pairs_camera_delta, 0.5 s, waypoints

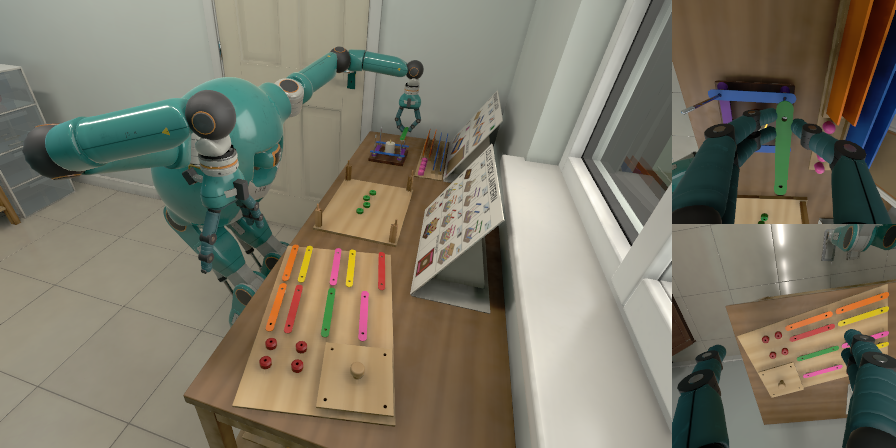R -193 30 675, -3 82 57, 39 -52 76, 126, tips 0 -75 146, 12 74 147, -12 74 147. L 302 -411 1557, -2 82 57, 95 19 -24, 13, tips 0 16 145, 12 -15 146, -12 -15 147. Base. Camera 666, 3 -82 -57

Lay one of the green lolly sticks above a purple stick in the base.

R: position x=+0 y=+0 z=+0 | L: position x=-1 y=+40 z=+27 grip=-13 thumb thumb_x=+0 thumb_y=-8 thumb_z=-3 index index_x=+0 index_y=+6 index_z=-2 middle middle_x=+0 middle_y=+7 middle_z=-2 | base forward=+0 left=+0 turn_left=+0.0
